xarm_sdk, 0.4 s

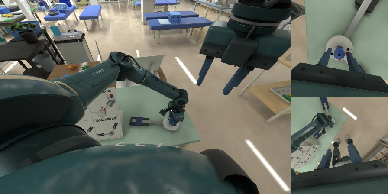R 352 4 465, 0 0 -100, 0 -100 0, 51. L 464 78 57, 0 1 -100, 74 67 0, 50. Base. Head 31 49. Camera 96 41 646, 56 34 -75, 52 -85 0
right.set_servo_cartesian([352.5, 3.7, 465.5, -180.0, 0.0, 0.0])
right.set_gripper_position(391)
left.set_servo_cartesian([464.1, 77.5, 57.1, 179.8, -0.5, 131.9])
left.set_gripper_position(386)
base.move(0.0, 0.0, 0.0)
head.move(31.4, 48.7)

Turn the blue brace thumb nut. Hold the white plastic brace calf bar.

right.set_servo_cartesian([352.4, 3.8, 465.4, -180.0, 0.0, 0.0])
left.set_servo_cartesian([451.4, 104.3, 85.7, 179.6, 1.3, 158.1])
base.move(-0.1, 0.1, 0.0)
head.move(31.3, 48.6)
